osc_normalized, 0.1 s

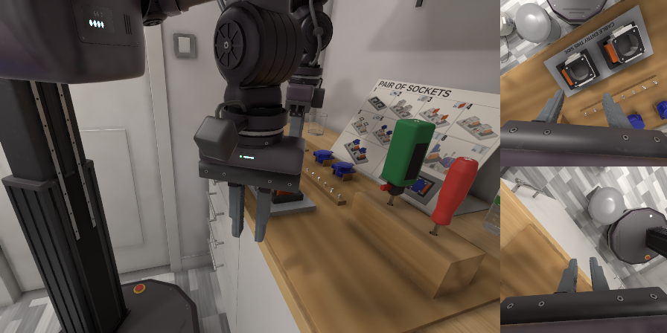R 467 -223 116, 1 0 -100, -100 5 -1, 19. L 509 54 151, -1 0 -100, 8 100 0, 60. Base. Camera 512 -477 317, -17 90 -41, 98 21 5

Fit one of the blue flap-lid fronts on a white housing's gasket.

[0.000, 0.000, 0.000, 0.000, 0.000, 0.000, 0.66, 0.018, 0.045, -0.012, -0.002, 0.000, -0.111, -0.19, 0.001, 0.001, -0.002]
